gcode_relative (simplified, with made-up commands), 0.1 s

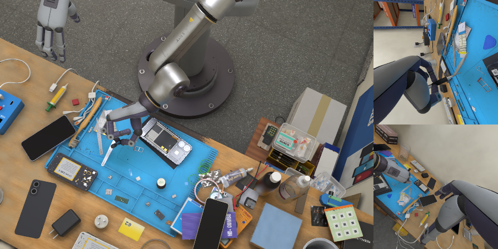R 562 -234 276, 0 0 -100, 100 0 0, 106, tips 16 -12 136, 28 115 137, 5 116 138, -18 116 134. L 758 -39 100, 81 7 -59, -9 100 -1, 0, tips 18 -40 114, 24 -60 113, 5 -32 78, -11 -28 71. Camera 1059 178 1154, -37 -4 -93, -28 96 7

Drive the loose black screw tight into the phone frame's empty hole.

T2 G91 G1 X7.2 Y1.4 Z-2.2 A0.1 B-3.8 C-1.7 S0.6
